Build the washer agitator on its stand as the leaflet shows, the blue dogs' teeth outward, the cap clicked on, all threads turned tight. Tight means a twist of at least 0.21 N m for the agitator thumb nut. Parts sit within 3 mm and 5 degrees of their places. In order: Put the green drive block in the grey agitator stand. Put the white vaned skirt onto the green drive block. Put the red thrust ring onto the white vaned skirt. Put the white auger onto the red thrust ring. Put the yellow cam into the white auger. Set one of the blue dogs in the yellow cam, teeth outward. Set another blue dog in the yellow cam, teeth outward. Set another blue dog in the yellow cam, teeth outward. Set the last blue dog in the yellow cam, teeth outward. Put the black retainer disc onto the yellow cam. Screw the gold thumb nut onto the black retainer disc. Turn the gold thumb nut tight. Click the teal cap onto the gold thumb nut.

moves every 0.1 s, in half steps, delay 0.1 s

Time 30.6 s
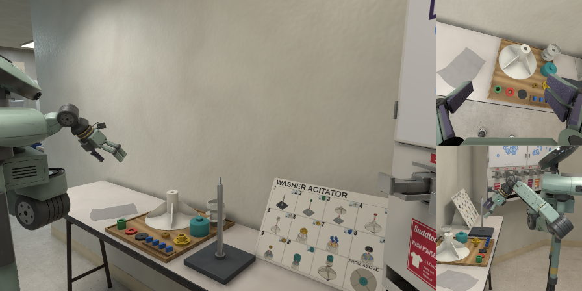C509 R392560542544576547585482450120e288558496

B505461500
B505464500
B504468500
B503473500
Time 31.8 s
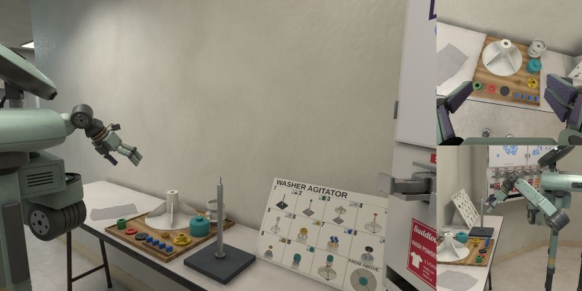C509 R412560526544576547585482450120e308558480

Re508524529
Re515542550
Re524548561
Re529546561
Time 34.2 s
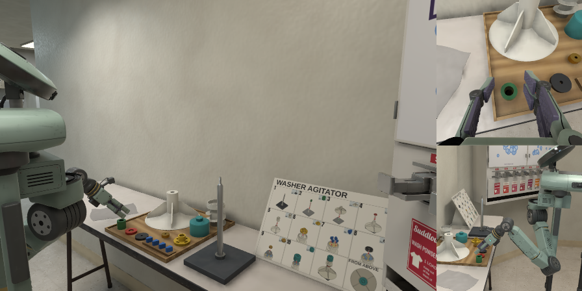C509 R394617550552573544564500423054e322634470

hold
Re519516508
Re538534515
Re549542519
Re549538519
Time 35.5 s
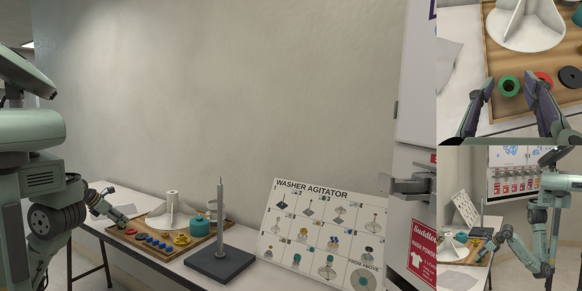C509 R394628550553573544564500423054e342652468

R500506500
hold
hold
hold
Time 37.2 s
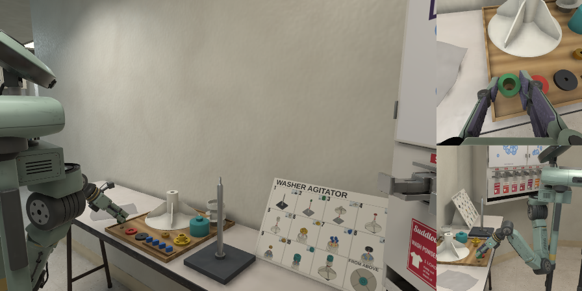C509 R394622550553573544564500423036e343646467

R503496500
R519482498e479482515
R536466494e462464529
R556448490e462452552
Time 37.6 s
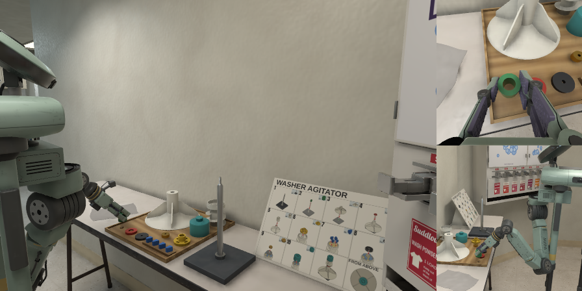C509 R396620549552573544564500423036e341645468

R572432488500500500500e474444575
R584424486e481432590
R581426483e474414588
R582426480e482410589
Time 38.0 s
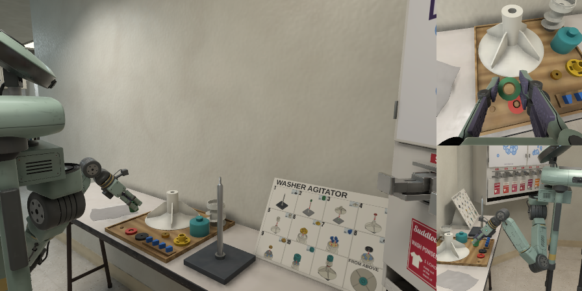C509 R412606547552574544564500423035e335632483

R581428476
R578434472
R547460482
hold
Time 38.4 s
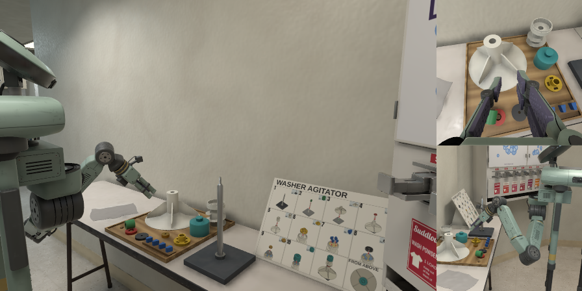C509 R428592542552574544564500423028e334614502

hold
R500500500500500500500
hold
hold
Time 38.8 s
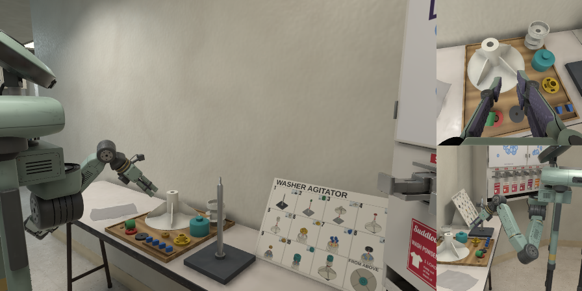C509 R429591541552573544564500423028e335612504

R493502501493492495523e485494491
R487504500486480489500e472490484
R477506501475466479500e475506476
R470508501468456470500
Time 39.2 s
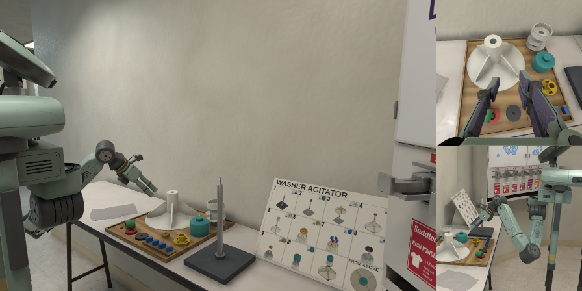C509 R427592541552574544571491430040e333610503

R463510502458446464500
R460514502452438459500e486532460
R462516500450436458500e476522455
R464518501450436458500e487528456
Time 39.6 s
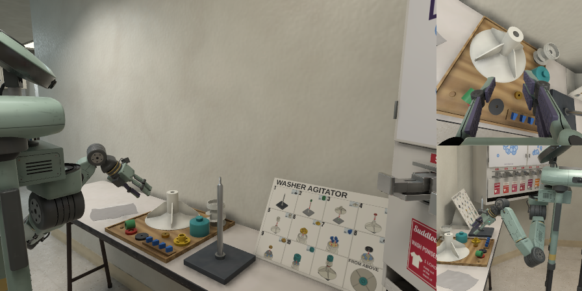C509 R419594542554572543584454471051e331617496

R467520501449436459500
R468522502446436459500
R470524501446434459500
R474526500447436460500e497528458
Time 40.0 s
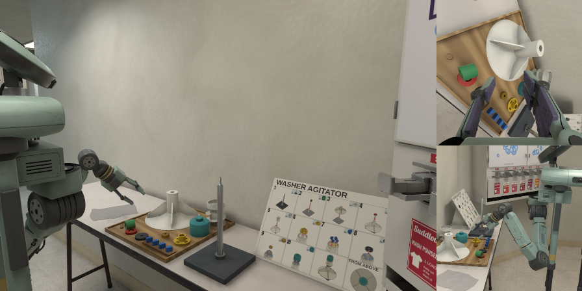C509 R412598542557571542565430530051e330625487

R476530499447438460500e493524457
R474532500447438460500e506532459
R480534501446438462500e525544467
R483534501446438462500e533544468
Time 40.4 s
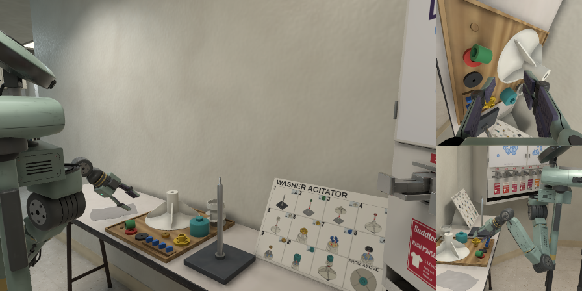C509 R408604542559570541526436572051e331632478

R484538500444438460500
R487538500444438460500
R492536499449446466500
R493532501456452471500
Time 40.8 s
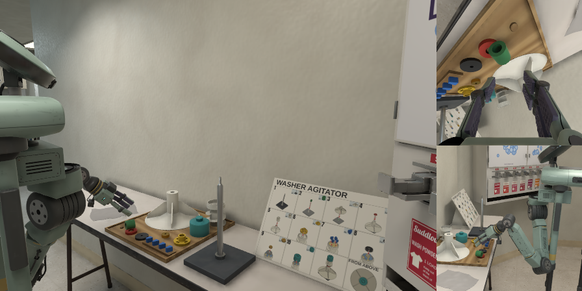C509 R404612542561568540468475591051e339642471

R494524499468466480500
R497516500479478486500
R497508500489490493500
R498502501496496498500
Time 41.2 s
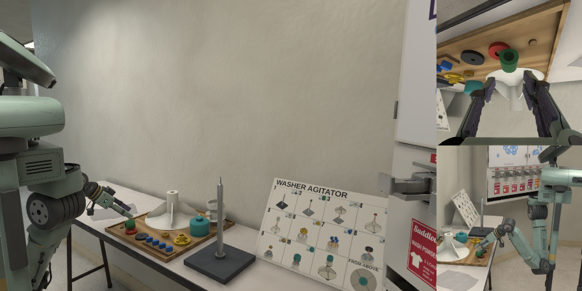C509 R403617542562568539447499585051e346647467

hold
hold
R500512500
R500528500
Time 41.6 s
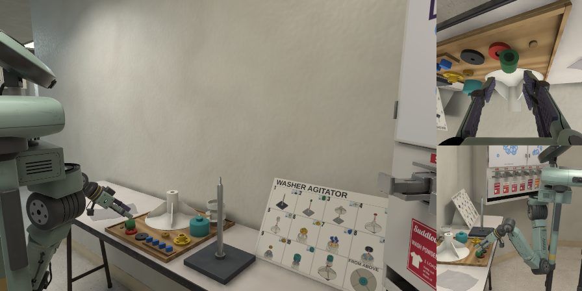C509 R403617542562568539446500584051e346648467

R500544500
R502550499
R502542499500498500500e542526469
R500528500500498500477e526514479
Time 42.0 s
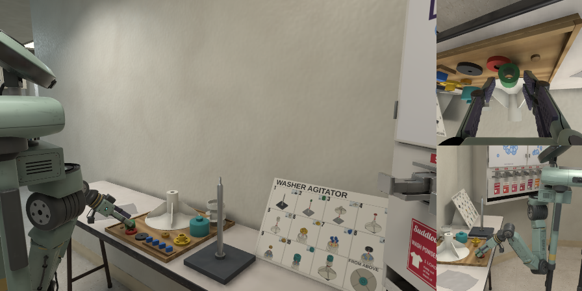C509 R403626542562568540446500584051e354653461

R500516500
R500508500
hold
hold
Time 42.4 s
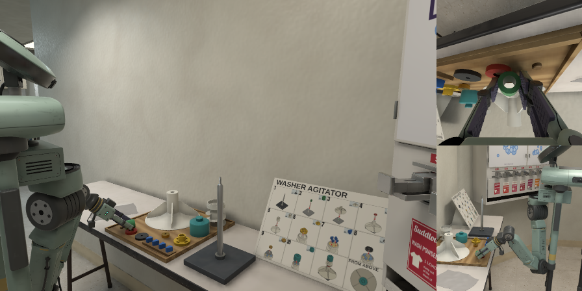C509 R403629542562568540445500584036e358656458

R500476500501502502500
R506450501504504505500
R518434503514516511490
R535432505528530519500
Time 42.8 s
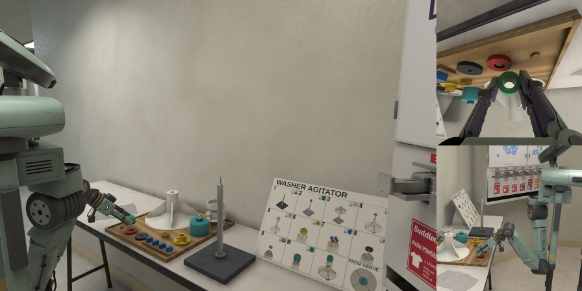C509 R404623542560569540447497585035e352652462

R553426505543544527500
R565424501551552534500
R575420493553558537500
R578420488552558535500
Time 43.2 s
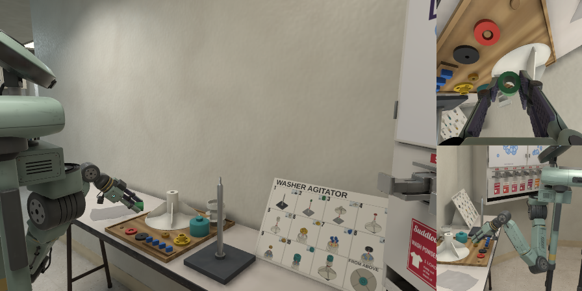C509 R416607543558570541482462591035e339638479

R579420482549556535500
R578420478548554533500
R578422472545552533500
R579424467545552533500
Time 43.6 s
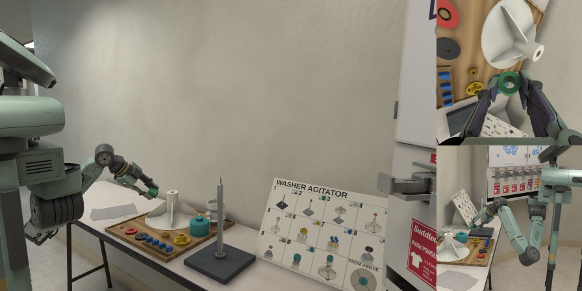C509 R432591539557571543529434570035e336616501

R579426461542550533500
R577430458541548531500
R579432454539550532500
R579436451539550532500
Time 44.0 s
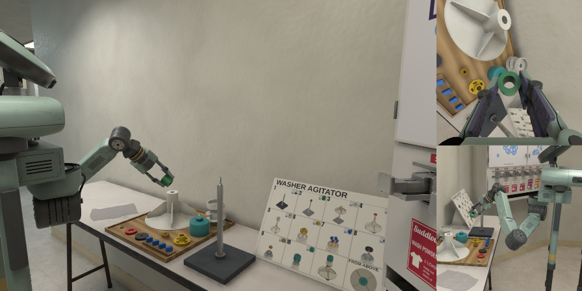C509 R449575530554571544565431531035e345590520

R578438447539550532500
R577442443539548532500e565362519
R578448437537548532500e566360505
R578452434537550532500e583380497
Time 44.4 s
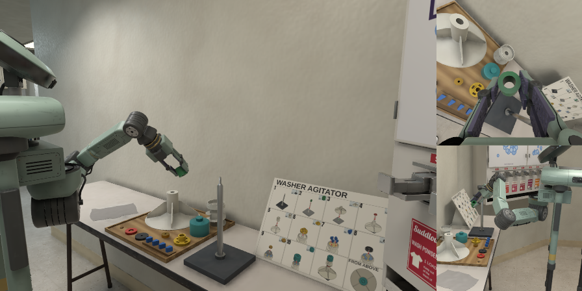C509 R465563519552572546584448486035e360563528

R578458431537550532500
R577464427538550534500
R575470421535548533500e606424481
R574478417530544530500e614444479
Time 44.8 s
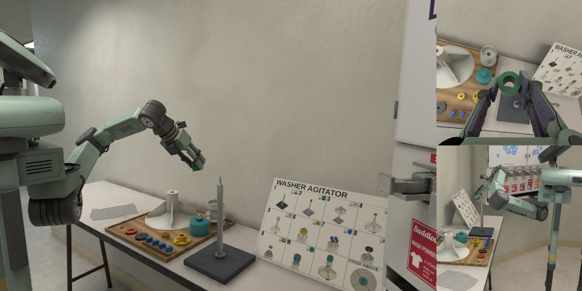C509 R480555506550573546583475450035e379540527

R571488416522532521500e609456473
R570496418514520511500
R554502433507510505500
R538502451
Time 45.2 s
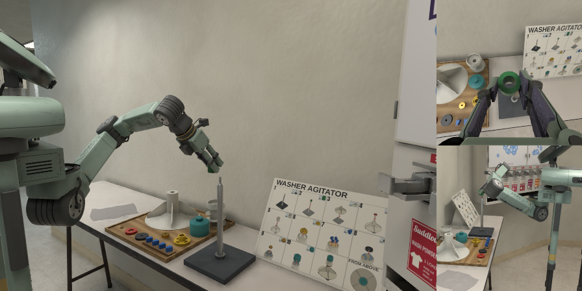C509 R497552487549573547570499428035e402528521

R518502475500502500500
hold
hold
hold
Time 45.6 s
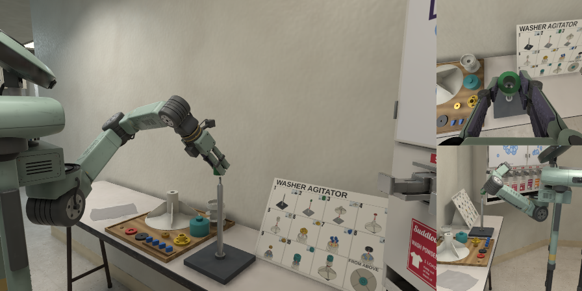C509 R500552482549573547569500427035e409525518

R504518505500498500500
R506538508
R505556506500498500500
R500566503
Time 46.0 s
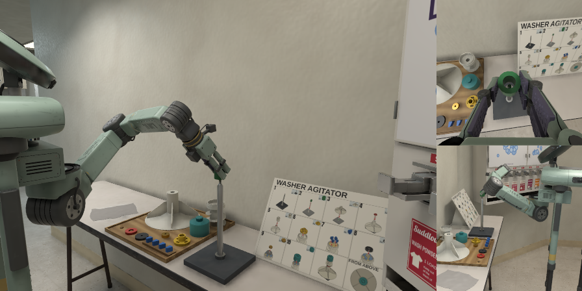C509 R501556483549573547569500428035e409526518

R498582501
R498596501e510538518
R500604500
R500612500
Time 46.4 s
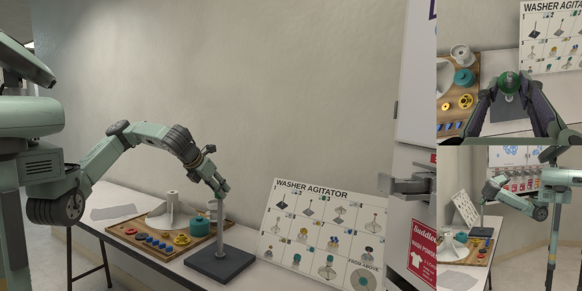C509 R501573483549573547570500428035e410532521

R498614501
R498614501
R498612501
R498612501
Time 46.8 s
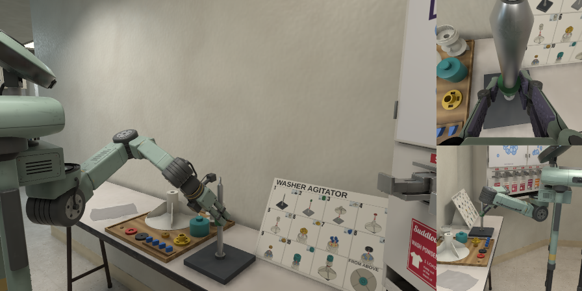C509 R501596483549573547570500428035e414541524

R498606501
R498594501
R498568501
R498544501
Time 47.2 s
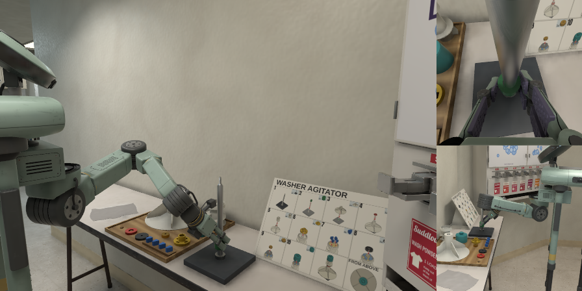C509 R501620483549573547569500428035e419551525

R498522501
R500510503500498500518
hold
hold
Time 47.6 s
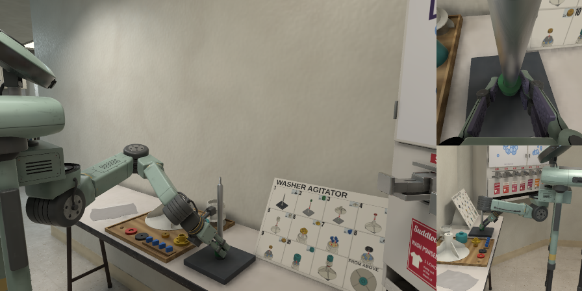C509 R501624483549573547570500428040e421555526

hold
hold
hold
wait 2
R493482485
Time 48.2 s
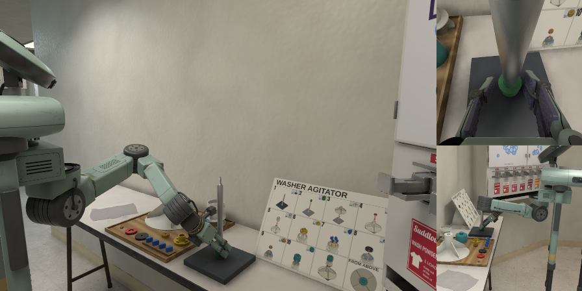C509 R501624483549573547570500429053e421555526

R483464470500500500522
R473446463498500501500
R462438469497500505500
R453436497492500509500
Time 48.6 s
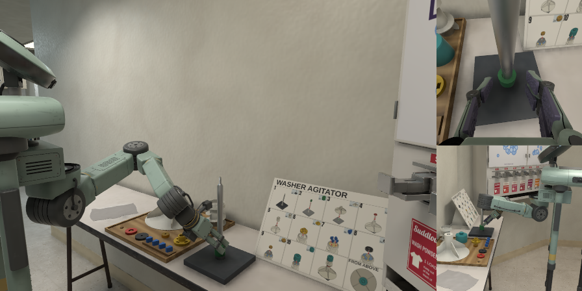C509 R497616478548574547570499429064e422552525

R448438524487500513500
R441442551484500515500
R436444567484500518500
R438452576485500517500
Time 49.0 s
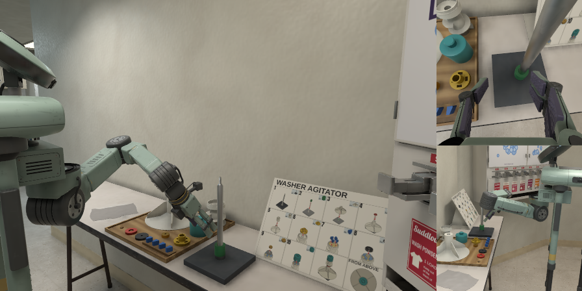C509 R485603483541582539570499428075e406547528

R442458584486500514500
R444468592487500513500
R447480597490500510500
R456496601494500508500
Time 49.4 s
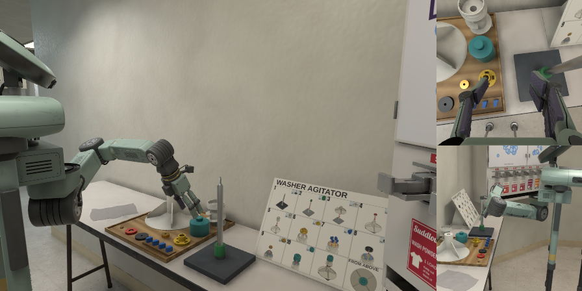C509 R473595501533589531569499428075e380550530

R462508603
R465514606501500502500
R468516606503500497500
R468512606506500495500
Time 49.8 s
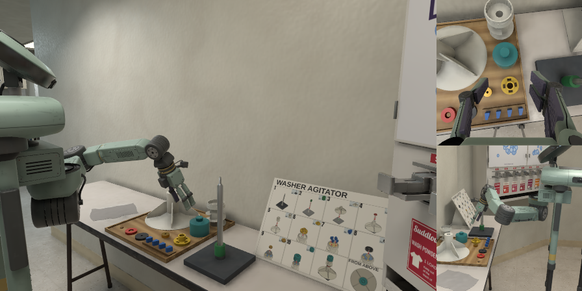C509 R465596523531591529569499427075e362557528

R467506605509500492500
R467500605512500490500
R467498605513500487500
R465496606514500486500
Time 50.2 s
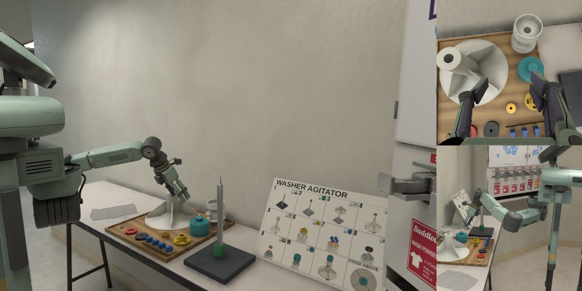C509 R458598544537587534569500427075e349564524

R464492604514500486500
R462488603516500485500
R465488596516500485500
R472488577513500487500
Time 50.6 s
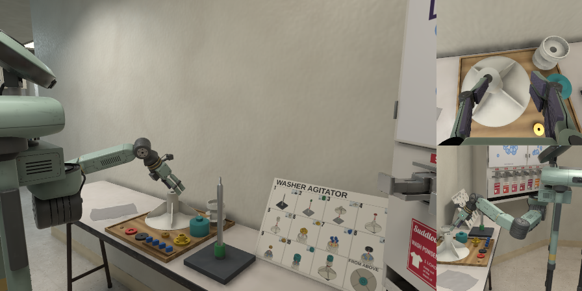C509 R450596566545579542568500427075e339572519

R482490554510500490500
R490494526
R496500508
R500500500
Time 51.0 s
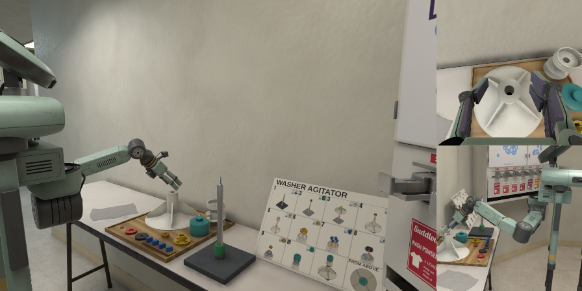C509 R446594576550573546568500427075e336577516

hold
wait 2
R502516499
R502536499
R500556500
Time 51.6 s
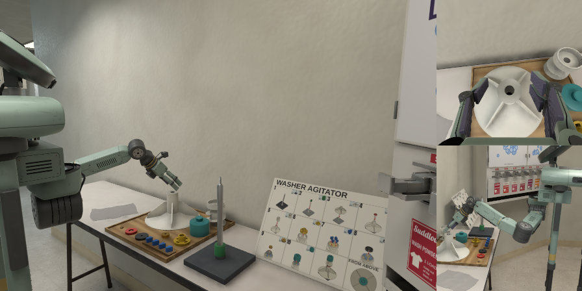C509 R446595576550573547568500427075e335577516

R500564500
R500554500
R499538498500500500466
R499520498
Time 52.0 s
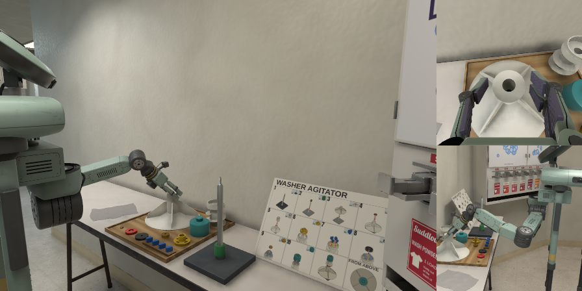C509 R447607576550573546568500427075e335584515

R500508500
hold
hold
hold
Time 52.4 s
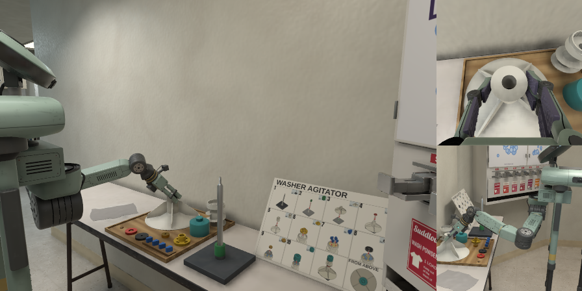C509 R447610576550573546568500427054e334585514

hold
hold
hold
R500476500
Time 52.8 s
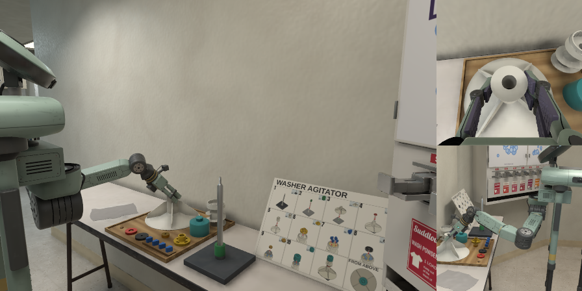C509 R447610576550573546568500427052e334585514

R500450497
R508420488
R517402473
R527396460
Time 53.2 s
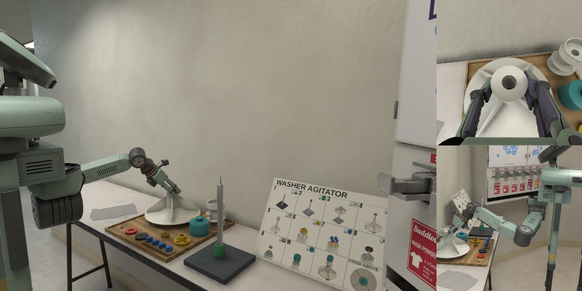C509 R447601575549574546568500427052e335580516

R532400454
R534404449
R535406448
R535406445
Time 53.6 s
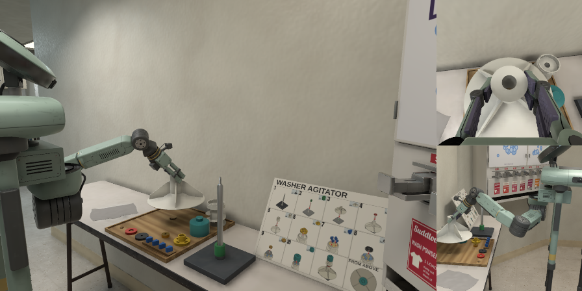C509 R453581566549574546568500427052e340567519

R535410445
R539410443
R539414440
R540416439
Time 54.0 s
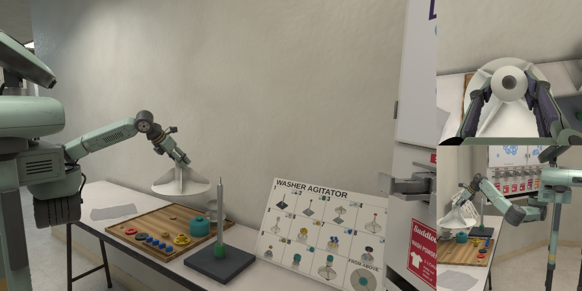C509 R461563554549574546568500427052e348553522

R542418435
R544424431
R544430428e558446499
R547438421e577466509
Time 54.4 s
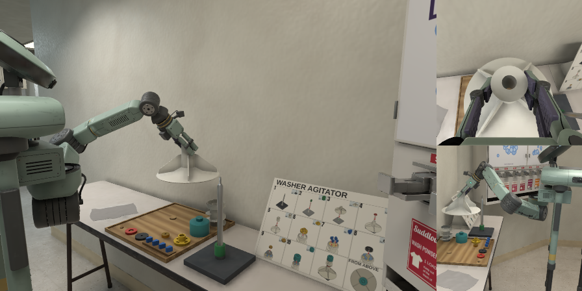C509 R470546541549574546568500427052e358539522

R548444417e579466505
R550452413e576458495
R549458411e584466496
R551464407e586468492
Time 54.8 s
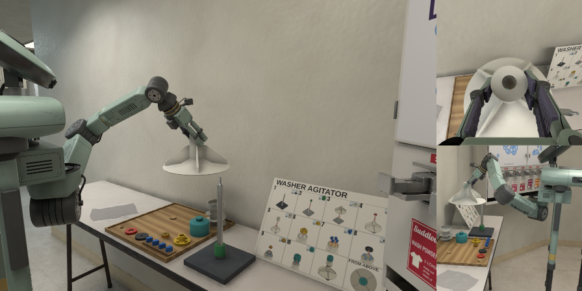C509 R480535524549574546569500427052e374530522

R550472410e576458479
R550480406500498500500e582464477
R549486401e593476478
R548494404e584476473
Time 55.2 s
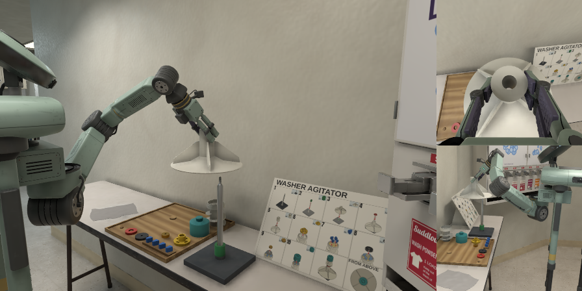C509 R491529504549574547569500428052e392523519

R545502409e581484473
R531512431e570504484
R520518455e547512495
R509514482
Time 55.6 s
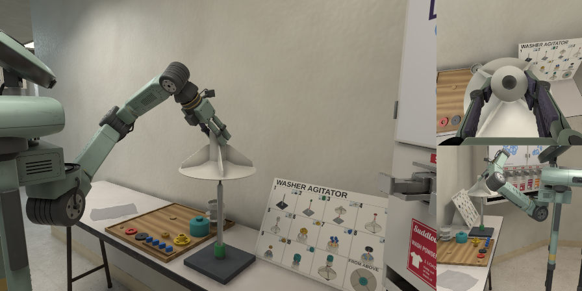C509 R500530486549574547569500428052e410520514

hold
hold
hold
R499516498
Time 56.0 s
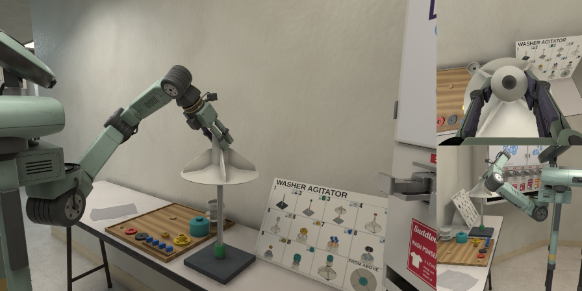C509 R502532484549574547569500428052e412521514

R497536500
R497554500
R497564500
R499580498
